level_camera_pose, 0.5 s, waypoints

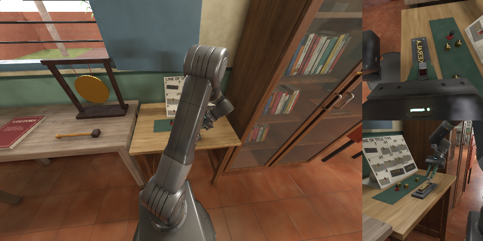R 78 544 532, -72 69 -3, -4 -1 100, 20. Camera 619, 0 67 75, 100 0 0
R520636383428569497496499600020

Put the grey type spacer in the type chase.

R519641383428569492490500599014
